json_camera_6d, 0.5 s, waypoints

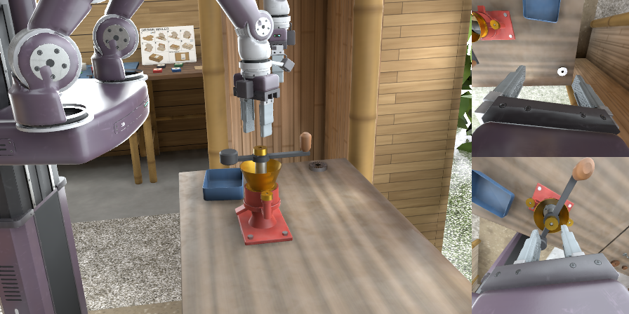R 48 -64 1049, 5 94 35, 70 22 -68, 42. L 114 -226 1273, 4 94 35, 8 -35 93, 94. Base. Camera 552, -5 -94 -35
{"right": {"position": [0.048, -0.064, 1.049], "rotation": [0.712, -0.274, 0.647, 0.701, 0.217, -0.679], "gripper": 0.042}, "left": {"position": [0.114, -0.226, 1.273], "rotation": [-0.996, 0.011, 0.090, 0.080, -0.353, 0.932], "gripper": 0.094}, "base": [0.000, 0.000, 0.000]}

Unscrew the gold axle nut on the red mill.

{"right": {"position": [0.056, -0.023, 1.064], "rotation": [0.736, -0.262, 0.624, 0.675, 0.231, -0.700], "gripper": 0.042}, "left": {"position": [0.114, -0.226, 1.273], "rotation": [-0.996, 0.011, 0.090, 0.080, -0.353, 0.932], "gripper": 0.094}, "base": [0.000, 0.000, 0.000]}
